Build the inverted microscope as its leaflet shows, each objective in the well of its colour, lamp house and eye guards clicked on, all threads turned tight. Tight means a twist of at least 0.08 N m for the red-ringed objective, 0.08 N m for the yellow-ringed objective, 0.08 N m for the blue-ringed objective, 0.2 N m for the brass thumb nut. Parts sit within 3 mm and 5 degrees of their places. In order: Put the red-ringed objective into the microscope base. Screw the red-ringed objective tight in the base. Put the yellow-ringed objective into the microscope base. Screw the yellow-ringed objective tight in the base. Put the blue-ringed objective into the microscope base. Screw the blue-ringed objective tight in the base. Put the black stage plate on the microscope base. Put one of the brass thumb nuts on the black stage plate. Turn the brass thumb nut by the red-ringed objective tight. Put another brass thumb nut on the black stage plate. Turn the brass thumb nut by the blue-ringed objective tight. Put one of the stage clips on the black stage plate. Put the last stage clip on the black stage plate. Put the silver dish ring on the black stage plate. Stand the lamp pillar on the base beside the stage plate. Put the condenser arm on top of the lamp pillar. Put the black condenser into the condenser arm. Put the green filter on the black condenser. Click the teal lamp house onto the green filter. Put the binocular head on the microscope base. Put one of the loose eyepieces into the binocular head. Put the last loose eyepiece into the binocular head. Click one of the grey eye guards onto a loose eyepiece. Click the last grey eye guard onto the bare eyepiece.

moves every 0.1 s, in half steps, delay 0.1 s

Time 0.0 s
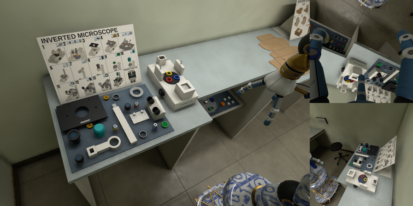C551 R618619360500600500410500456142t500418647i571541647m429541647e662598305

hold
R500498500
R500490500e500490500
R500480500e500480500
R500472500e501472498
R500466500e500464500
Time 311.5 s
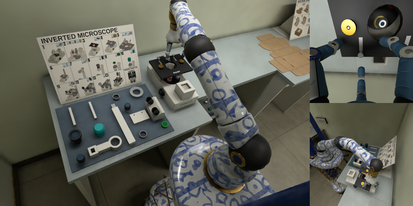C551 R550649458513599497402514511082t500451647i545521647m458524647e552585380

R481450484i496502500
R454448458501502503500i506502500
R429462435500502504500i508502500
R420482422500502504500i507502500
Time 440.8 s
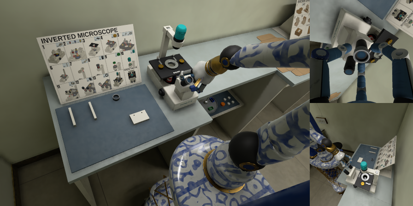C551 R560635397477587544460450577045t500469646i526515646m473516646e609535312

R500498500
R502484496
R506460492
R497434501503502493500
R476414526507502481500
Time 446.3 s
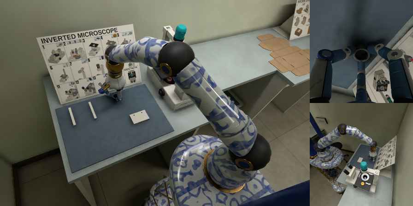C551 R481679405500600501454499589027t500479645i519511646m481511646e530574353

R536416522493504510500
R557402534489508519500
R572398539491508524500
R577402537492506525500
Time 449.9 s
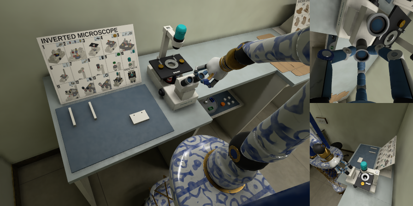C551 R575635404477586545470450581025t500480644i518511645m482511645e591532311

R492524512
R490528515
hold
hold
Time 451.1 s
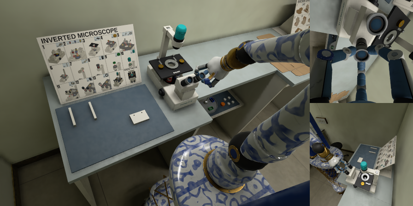C551 R575633404477587544470450581025t500480644i518511645m482511645e592533309

R499502502
R498506504
R496508505
R496508503
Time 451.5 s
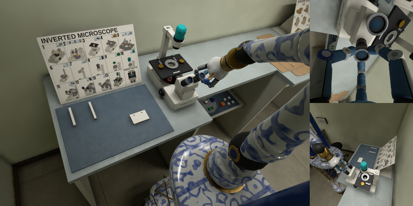C551 R575634404477587544470451582025t500480644i518511645m482511645e591533310

hold
hold
R499502502
Rt500525486i468481477m532482477
Rt500509496i488493494m512493494
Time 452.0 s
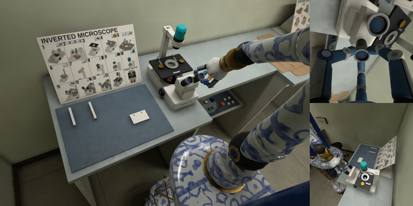C551 R575635405477587544470450581026t500480644i518511645m482511645e591533311

Rt500499500i500500501m500500501
Rt500499500i501501500m499500500
Rt500499500i501501500m499501500
Rt500499500i501501500m499501500
Rt500494500i505503500m495503500
R500500500t500484501i513507500m488507500
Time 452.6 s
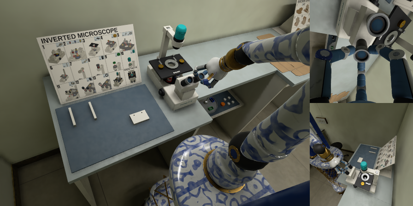C551 R575635405477587544470450581032t500477645i521513645m479512645e591533311

Rt500479502i517509501m483510501
Rt500479502i518510501m482511501
Rt500483501i516509501m484509501
hold
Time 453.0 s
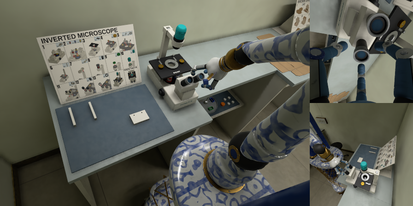C551 R575635405477587544470450581073t500455647i538522646m462522647e591533311

hold
hold
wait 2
R500498500
hold
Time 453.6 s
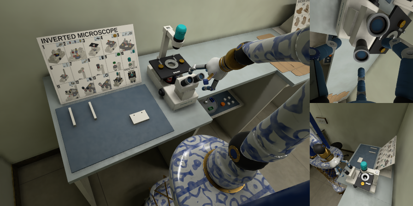C551 R575635405477587544470450581089t500447647i546527647m454526647e591533311

hold
R500498500
R502496496
R510484485
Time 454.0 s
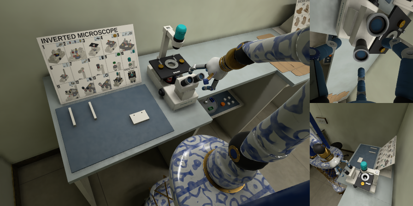C551 R575634404477587544470450581089t500447647i546527647m454526647e591533311

R518468473
R525460461501500503500
R530456457503502504500
R519440465
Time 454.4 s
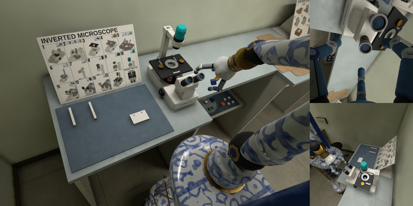C551 R580626397476586546471449581089t500447647i546527647m454526647e594534296

R507426477498498499500
R502434487497498496500
R502452492497500496500
R500474496
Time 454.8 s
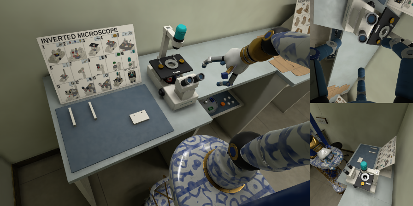C551 R581612393477586545470450581089t500447647i546527647m454526647e594536286

hold
R499498502
hold
hold
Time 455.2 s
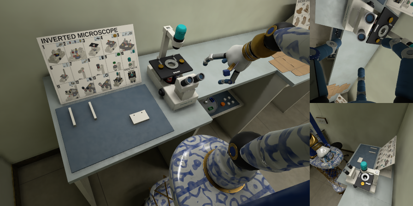C551 R581611392477587545470450581089t500447647i546527647m454526647e593537286

hold
hold
hold
hold
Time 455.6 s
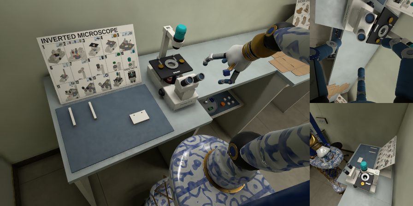C551 R581611392477587545470450581089t500447647i546527647m454526647e593537286

hold
hold
hold
hold
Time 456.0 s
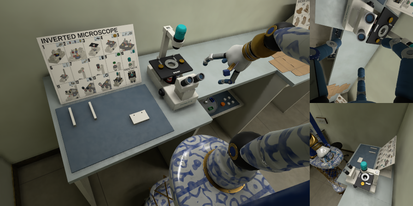C551 R581611392477587545470450581089t500447647i546527647m454526647e593537286

done
